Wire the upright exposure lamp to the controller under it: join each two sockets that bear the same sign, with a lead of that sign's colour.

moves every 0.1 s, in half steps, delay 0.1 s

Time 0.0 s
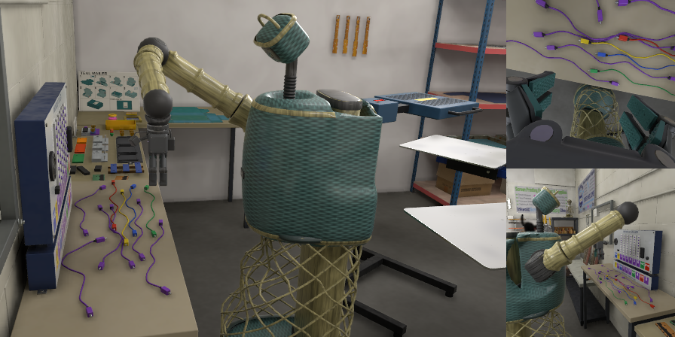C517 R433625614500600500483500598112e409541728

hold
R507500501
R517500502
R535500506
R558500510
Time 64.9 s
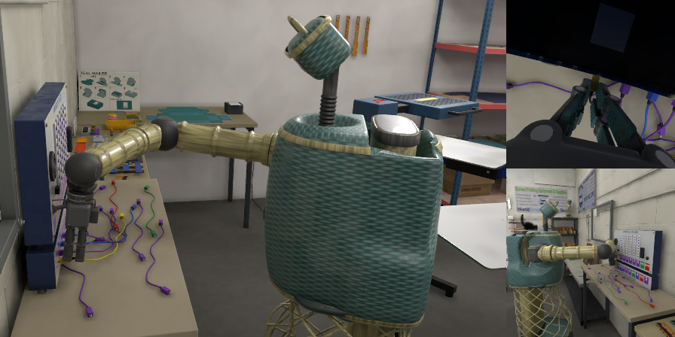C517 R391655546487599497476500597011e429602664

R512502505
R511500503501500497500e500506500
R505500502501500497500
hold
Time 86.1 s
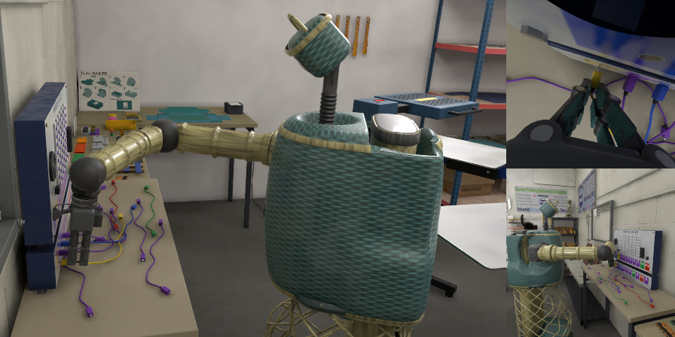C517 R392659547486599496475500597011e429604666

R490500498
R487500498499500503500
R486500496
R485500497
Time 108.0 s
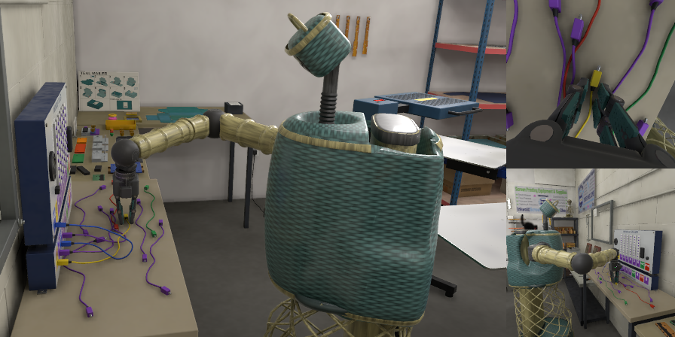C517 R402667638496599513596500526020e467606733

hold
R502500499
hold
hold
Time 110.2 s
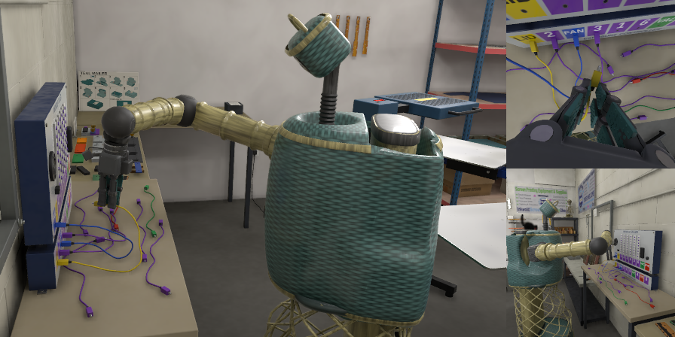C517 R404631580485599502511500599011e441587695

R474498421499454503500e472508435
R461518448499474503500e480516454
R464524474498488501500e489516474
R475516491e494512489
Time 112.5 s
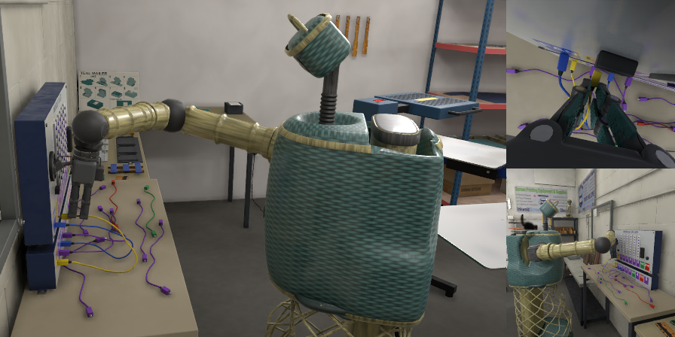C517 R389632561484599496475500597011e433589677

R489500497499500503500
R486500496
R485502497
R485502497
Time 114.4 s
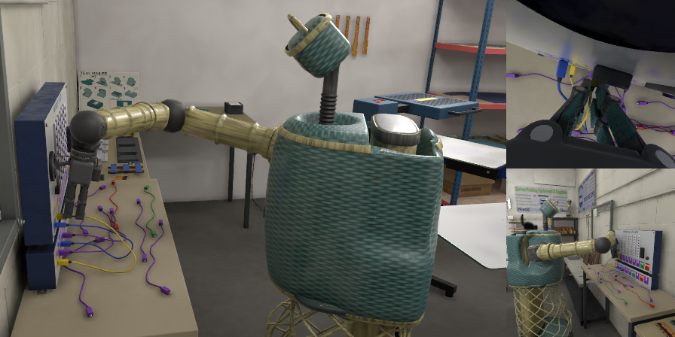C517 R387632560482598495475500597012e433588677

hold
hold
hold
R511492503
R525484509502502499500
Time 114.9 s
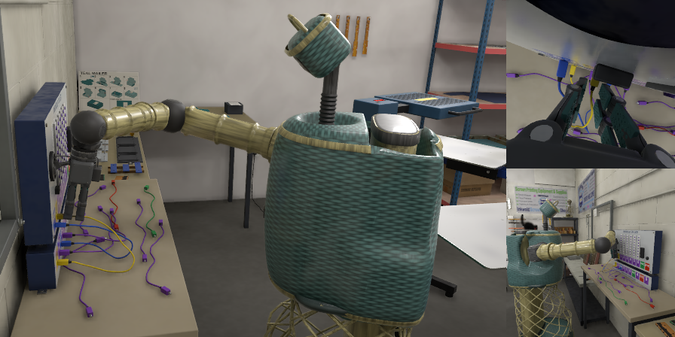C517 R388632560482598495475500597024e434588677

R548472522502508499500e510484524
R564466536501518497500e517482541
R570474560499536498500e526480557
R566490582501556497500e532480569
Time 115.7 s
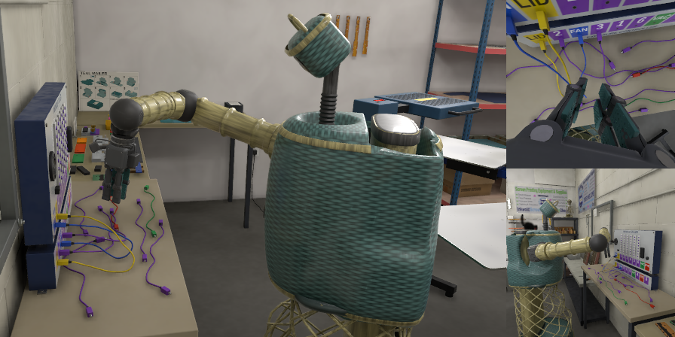C517 R412627585484599505531501595024e446583702

R551562595499568494500e544528579
R549566596499568494500e548532578
R547566597500566496500e554532580
R544568596501566497500e558536580
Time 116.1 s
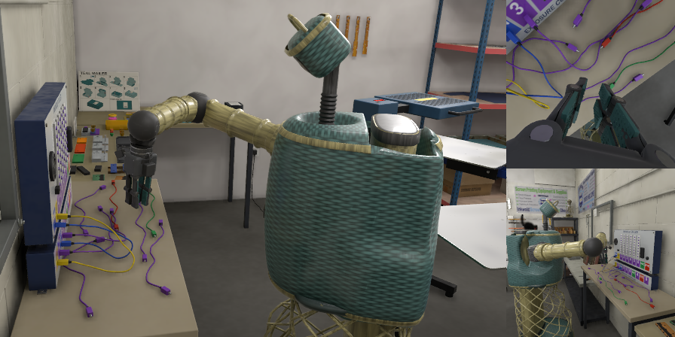C517 R421638603490599509569500573024e453588715

R543564593499564498500e563534575
R538560589498558496500e566534573
R532552573499548498500e558534562
R525546555499536498500
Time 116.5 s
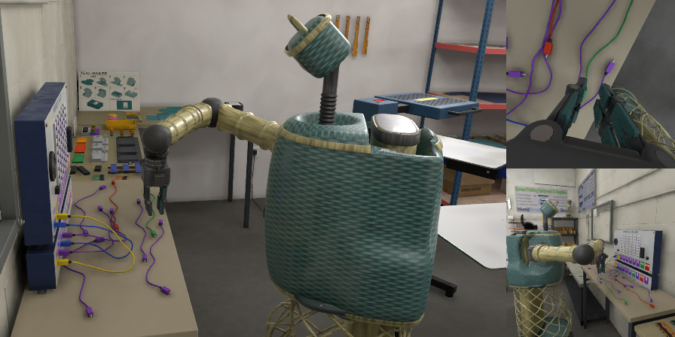C517 R431654625497599511595500530024e470597735

R514536531500522500500
R505526513
R502512504502502499500
R502506499
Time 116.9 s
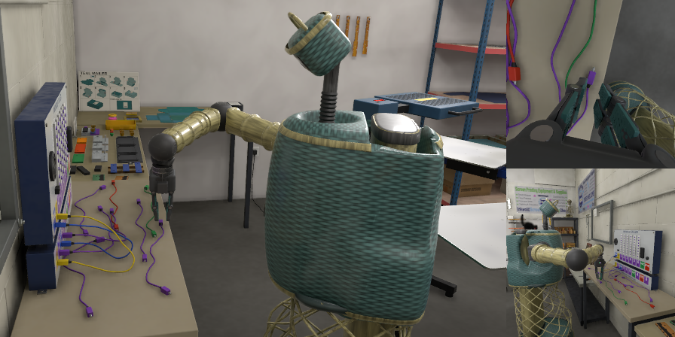C517 R434661631498599512599500516024e474600738

R499502498500500500500
hold
hold
hold
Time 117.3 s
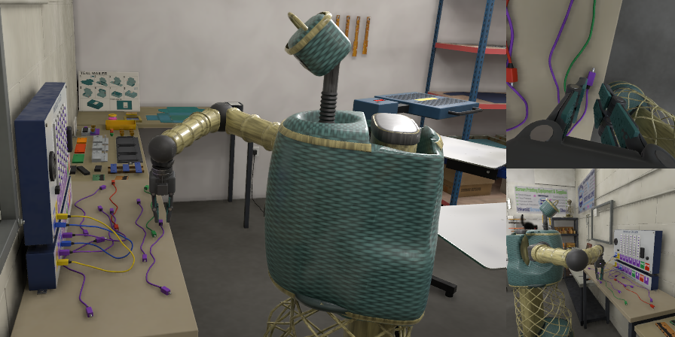C517 R434661631498599512599500516024e474600738

hold
hold
R501500497
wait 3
R497506495e496512497
R495516491
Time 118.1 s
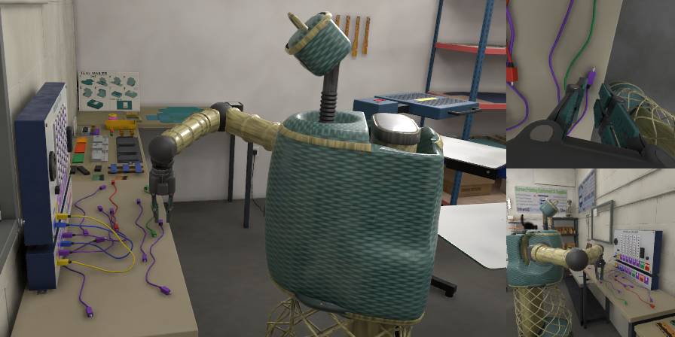C517 R434661631498599512599500516024e473600738

R494524492
R494526494
R500524496
R500516500
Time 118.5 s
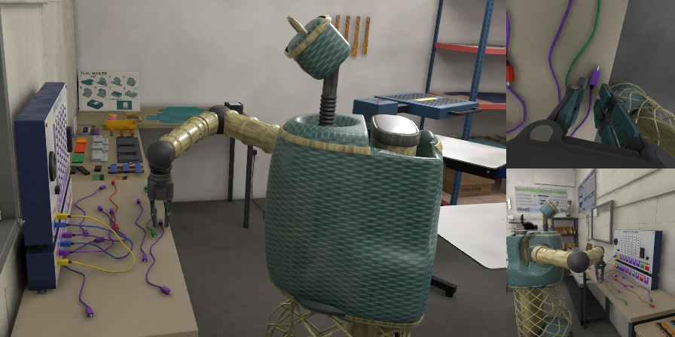C517 R433666629499599512599499516024e472603737

R500506500498500501500
hold
hold
R500500500500500500476
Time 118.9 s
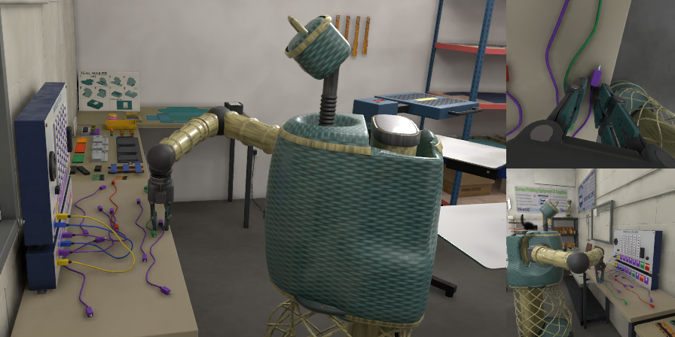C517 R433668629498599511599500516024e472603737

hold
hold
hold
hold
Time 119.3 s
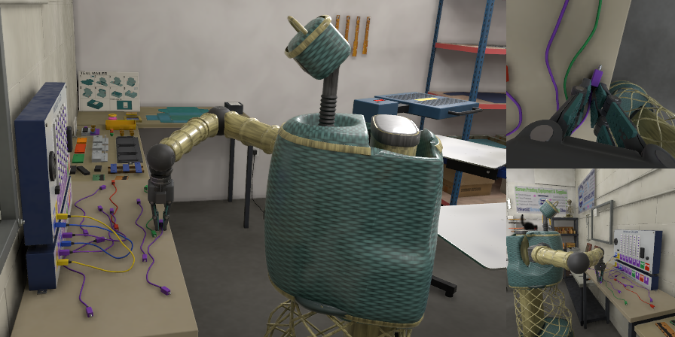C517 R433668630498599511599500516012e472603737

hold
R499486498e498498496
R498472496500498500500e497490495
R490454490500484500500e493476490
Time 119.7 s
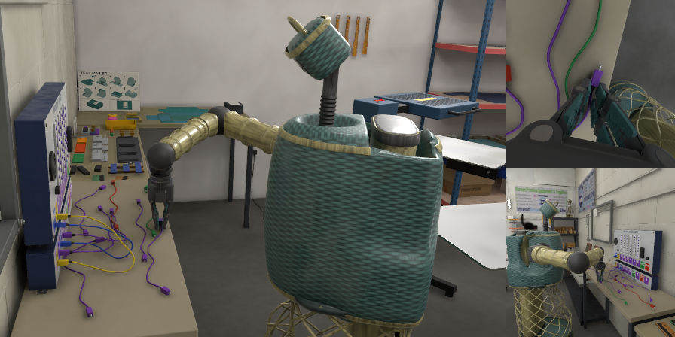C517 R432665629498599511599500517011e472603737

R478444480502468499500e481470481
R463450468502452499500e470478473
R453466459500440500500e465482464
R448476457501434502500e465488464
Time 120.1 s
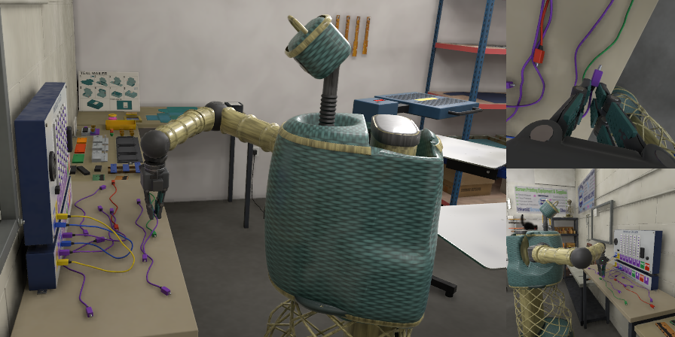C517 R425655623495599510588499548011e466597732

R447474460501432502500e468490465
R445474461499432503500e472490469
R445480464498432501500e475500475
R443488465500432500500e474502473
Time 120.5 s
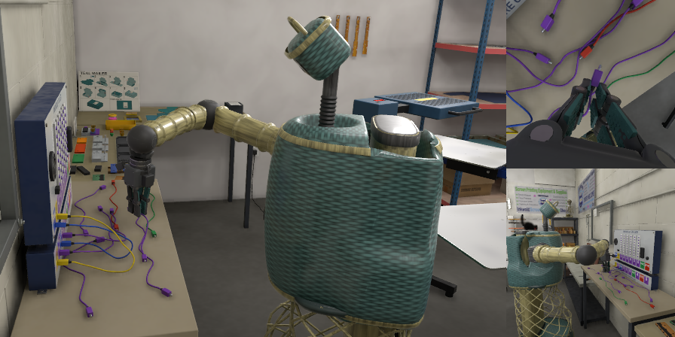C517 R414650615490599507553500585011e460596725

R441494466501432502500e474502468
R440496464499432503500e476506472
R438494465499432503500e476506472
R433502468499434503500e474512468
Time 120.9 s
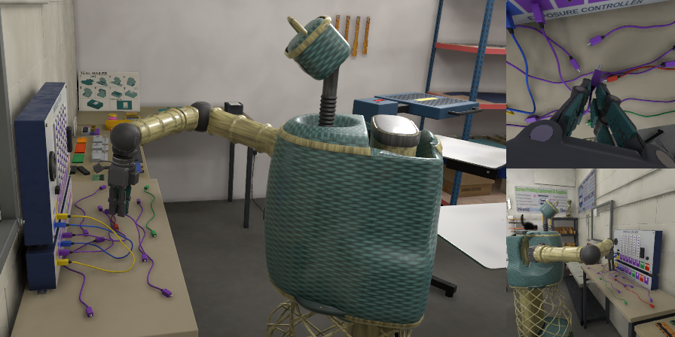C517 R402649609488599502512500599011e456596720

R431516469498442501500e473520467
R437532475500462500500e477518469
R448542483501480502500e480522475
R465536489e486524482
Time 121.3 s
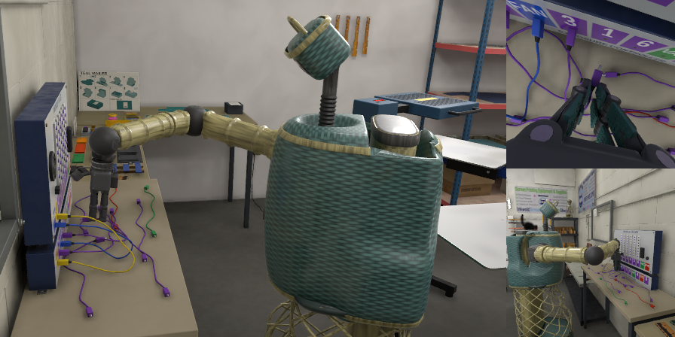C517 R387655602489599497475500597011e449601711

R481522494e493514490
R492516498e500506500
R496504500
hold
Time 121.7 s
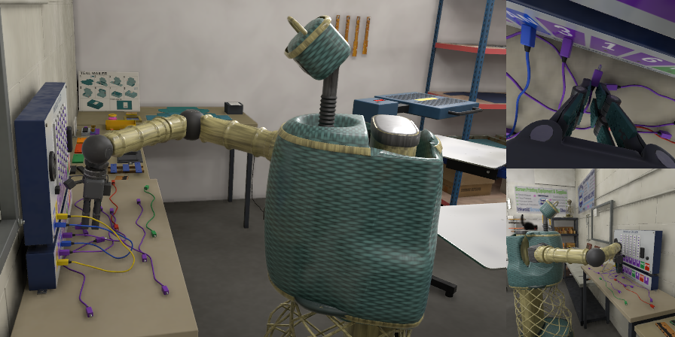C517 R384658602488599497475500597011e448603709

hold
R490500498
R479500495499498498500
R477500494
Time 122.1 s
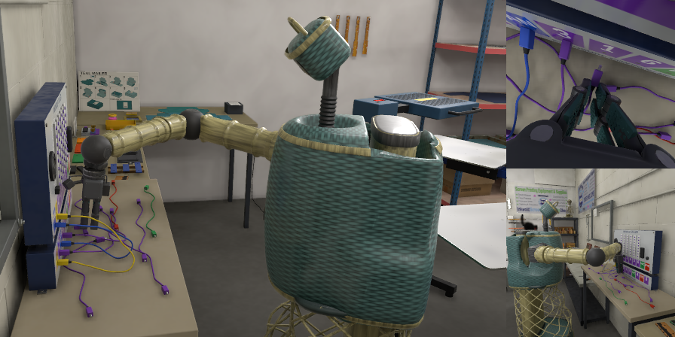C517 R383658601488599497475500597011e447602709

R481500494e491508487
R486498496
R489500497
R489502497
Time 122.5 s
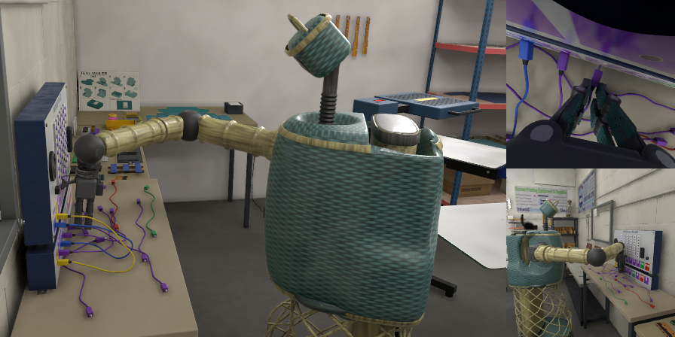C517 R379658600489599497474500597011e446603706

R489500497501500502500
R486500496
R484500495499500503500
R484502495
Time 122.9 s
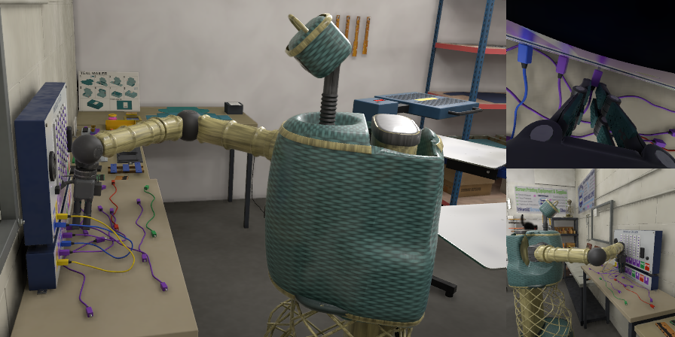C517 R378658600489599497474500597011e445603705

R482502496498500505500
hold
hold
R497502499
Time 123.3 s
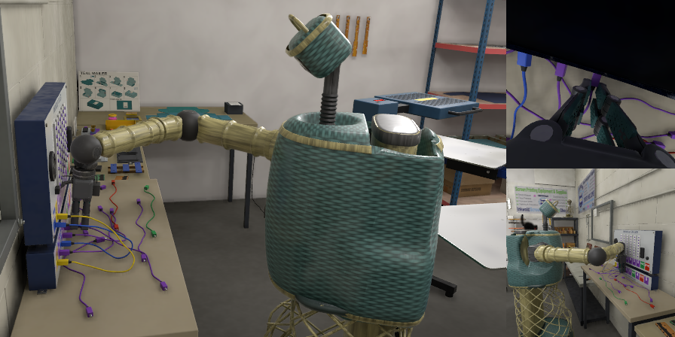C517 R377658600488599497474500597011e445603705

R503502501
R504502500
hold
hold
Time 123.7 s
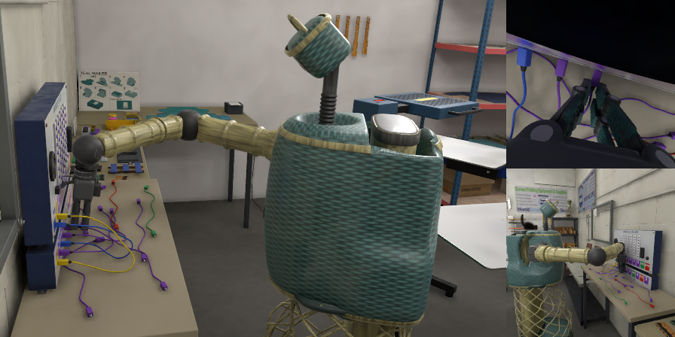C517 R377658600486599497474500597011e445602706

R500500500500500500500
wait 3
R500500500500500500512
hold
hold
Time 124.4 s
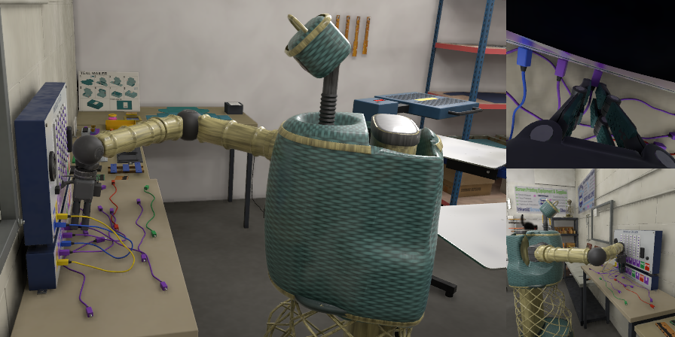C517 R377658600486599496474500597021e445602706

R502498499
hold
hold
hold
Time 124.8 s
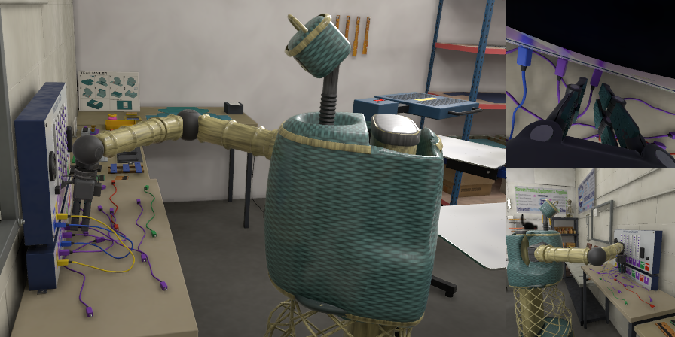C517 R377658600486599496474500597024e445602706

R508492502501500497500
R520480503
R536458504500498500500e510482515
R549438503500494500500e516472521
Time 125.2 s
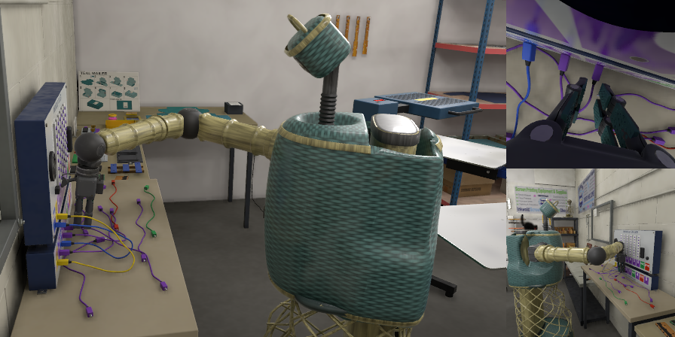C517 R381654601487599497474500596024e447600708

R559420491500482500500e514464518
R565412477500470500500e510456506
R567410460500460500500e503458496
R571420446501450497500e493468483
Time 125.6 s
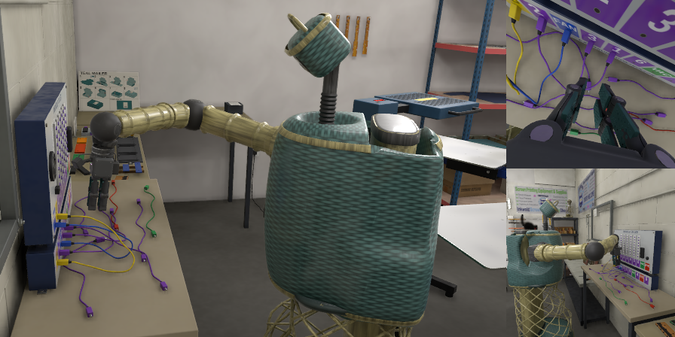C517 R394636596487599494455500589024e449592710

R573434436501440497500e486474474
R578454429499434498500e484484470
R580472426499434498500e479490461
R580492426499434498500e475504457
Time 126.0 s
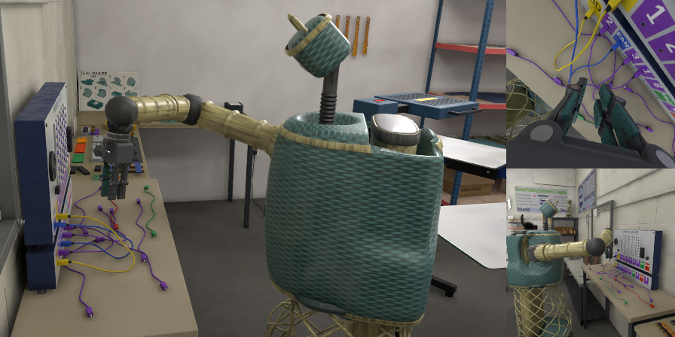C517 R409626584491599490424500565024e447588706

R579514422500432500500e469518451
R574534422500432500500e467528447
R572550423499436498500e466538441
R572562426499438498500e467546438
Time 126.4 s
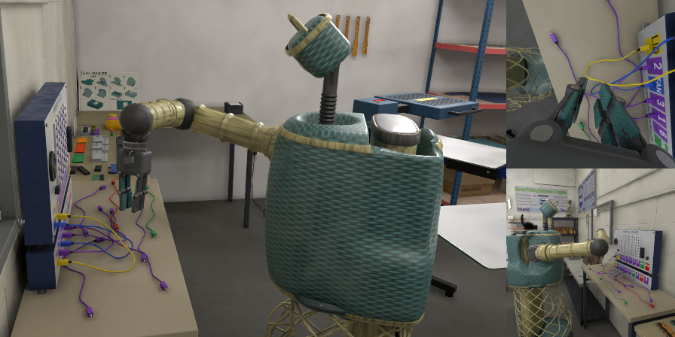C517 R425630568497599487402500521024e441590696

R568568428499442498500e469546437
R564572429499444498500e471550436
R559574432497448499500e474552434
R553574438498454501500e478550437
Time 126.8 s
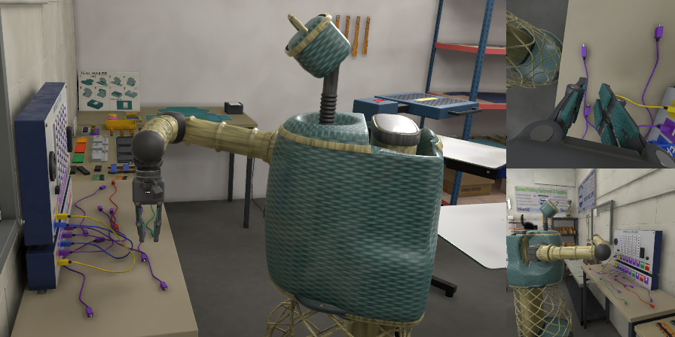C517 R439645553503599487402501478024e434600682

R542566455500466500500e484540449
R528556472500478500500
R513540486497488499500
R506524494e497520495
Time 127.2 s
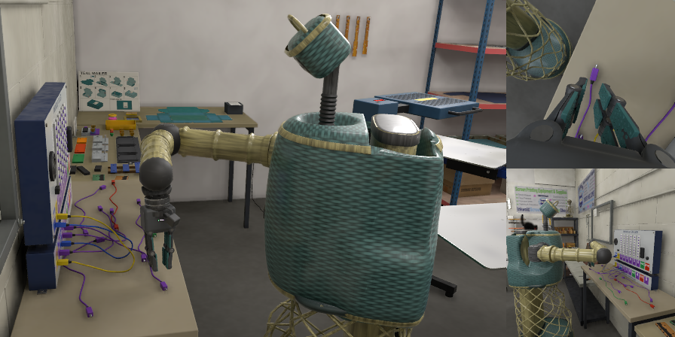C517 R447659544506599488410500456024e430609671

R502514499500500500500
R500508500
hold
hold
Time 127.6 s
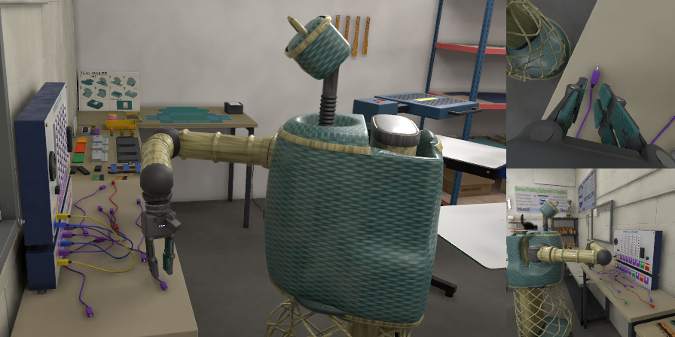C517 R447661544507599488410500456024e430611671

hold
R497508499
R497518499500498500500
R498526501e502518499
R498526501e502520499
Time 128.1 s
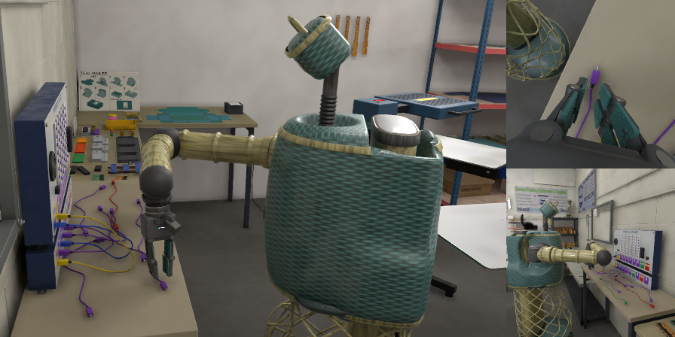C517 R447664544507599488411500455024e430613671

R500520500
R500516500
hold
hold
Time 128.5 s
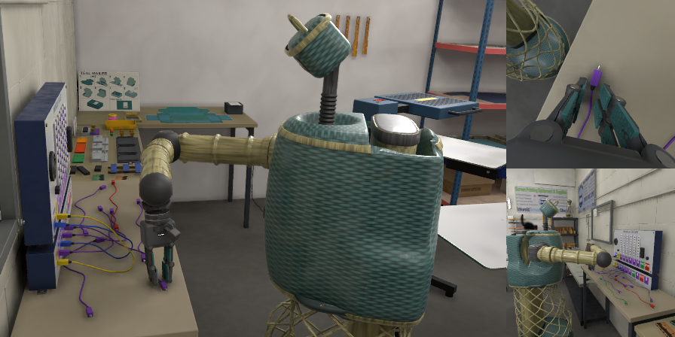C517 R447668544507599488411500455024e430615671

hold
hold
R502500499500500500476
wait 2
R500500500
hold
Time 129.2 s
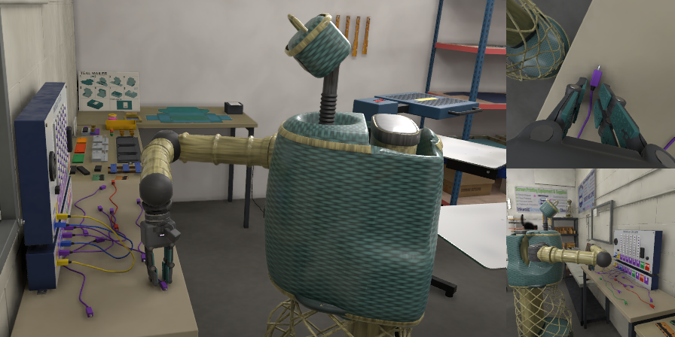C517 R447668544506599488411500455023e430614671

hold
hold
hold
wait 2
R500486500
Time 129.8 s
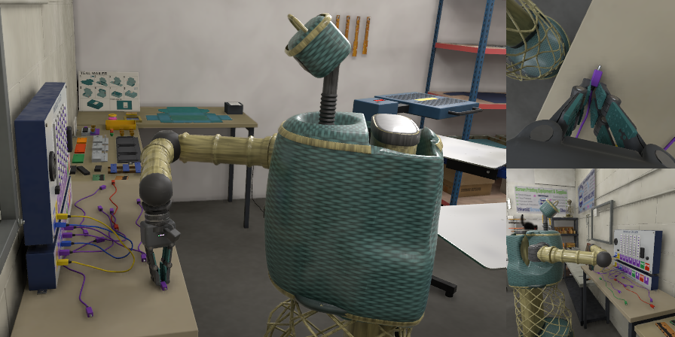C517 R447668544507599488411500455011e430615671

R500470500e499484498
R496446502500504500500e499474503
R489424508501512497500e500460509
R472410524502530495500
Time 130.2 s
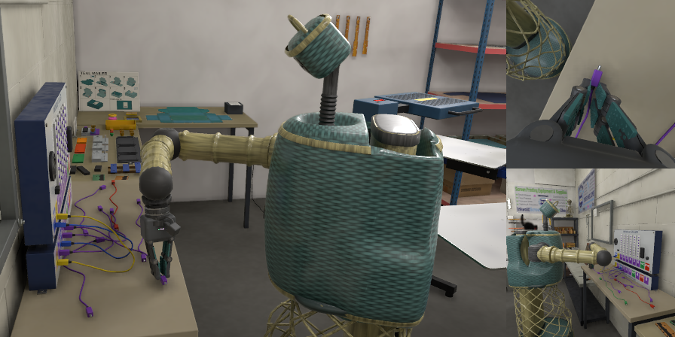C517 R446659544506599487410500457011e430609672

R456410537502546495500e513446541
R447418546501558493500e517458550
R444420548500562491500e520458555
R441424547500564491500e521460552
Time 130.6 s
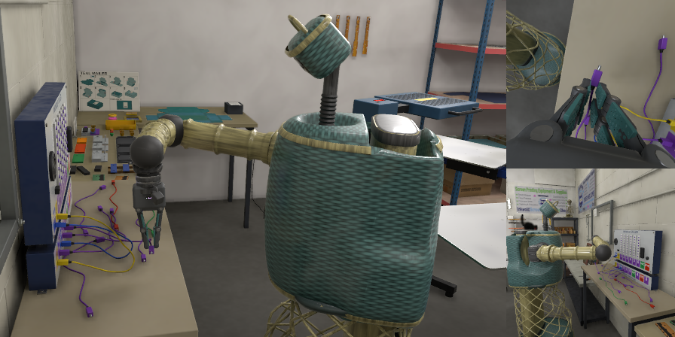C517 R437641553506599486400505492011e434598682

R441430547500566491500e522460545
R440444545498566492500e524464549
R439458544496566493500e523472542
R438476542494568494500e522486541
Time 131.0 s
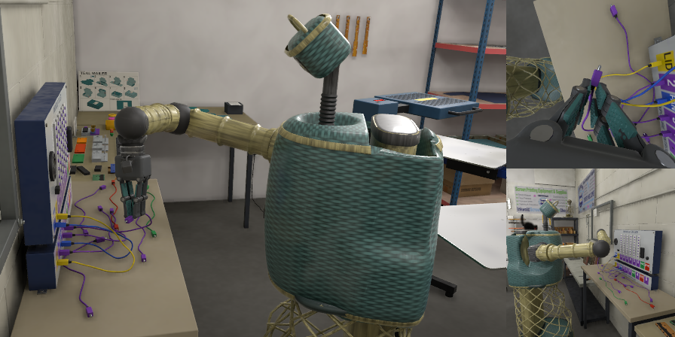C517 R426628562505598482406511533011e438592690

R437492540495568496500e521492539
R437500538495566496500e519494535
R437502538494566497500e519498535
R435508535492566498500e517502532
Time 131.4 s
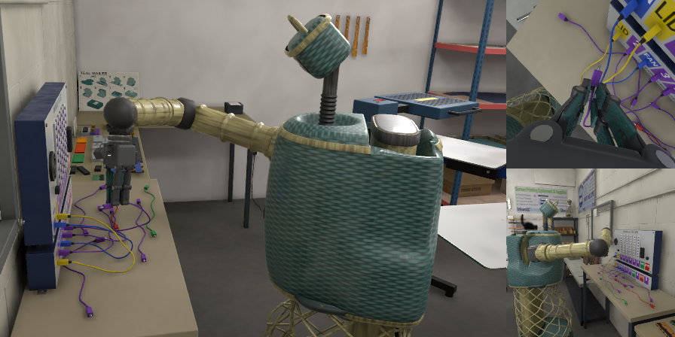C517 R412625570499597477435517574011e442590698

R431514532492562498500e513504525
R434522517495544498500e503506505
R440528502498524501500e494512492
R459524495500510500500
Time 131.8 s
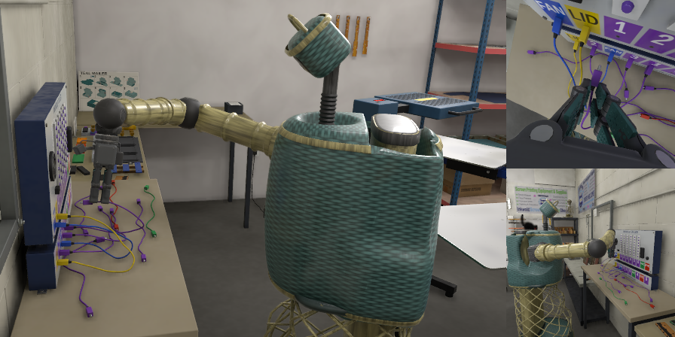C517 R396629577491596474473523594011e444592702

R477514494
R491508496
R494502497
hold
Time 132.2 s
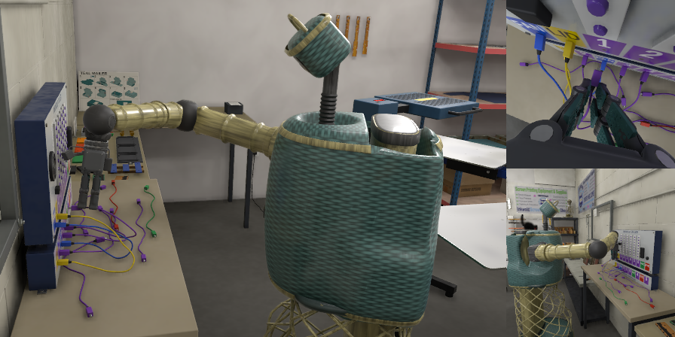C517 R391632576490596475476523594011e443592701

hold
R502500499
hold
hold
R492498498
